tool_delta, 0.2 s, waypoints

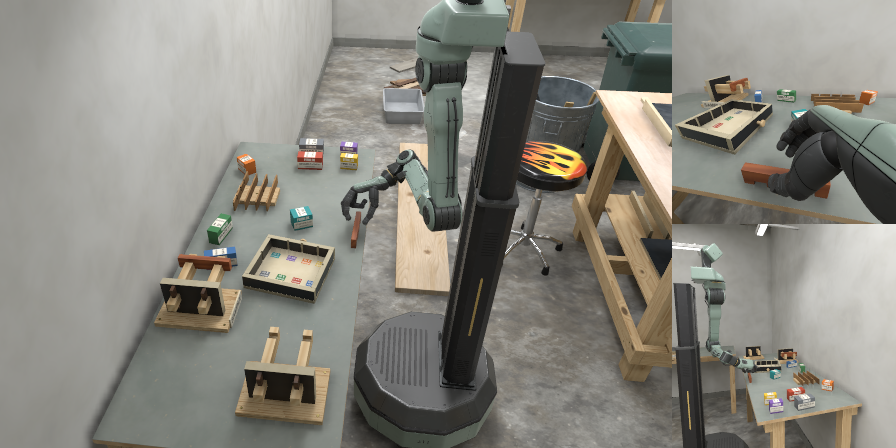R 69 1165 1507, -26 78 -58, -96 -13 24, 40, tips 20 26 149, 30 86 150, 8 85 150, -13 48 80. Base. Camera 1237, 0 62 78, 100 0 0

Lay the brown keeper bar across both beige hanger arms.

R486497520500500500501t500501499m500501500r500500499 B500500500
